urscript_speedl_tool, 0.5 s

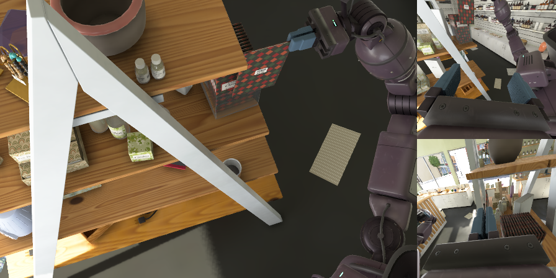R 179 887 592, -94 -5 -34, -34 -3 94, 4. L 96 1080 11, 27 7 96, 94 18 -28, 94. Camera 1613, 0 92 38, 100 0 0

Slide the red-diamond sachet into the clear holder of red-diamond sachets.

speedl(in_tool([-0.018, 0.059, 0.029, 0.01, 0.10, 0.00]), a=5) # right
rq_move(255) # right
speedl(in_tool([0.000, 0.000, 0.000, 0.00, 0.00, 0.00]), a=5) # left
rq_move(0) # left
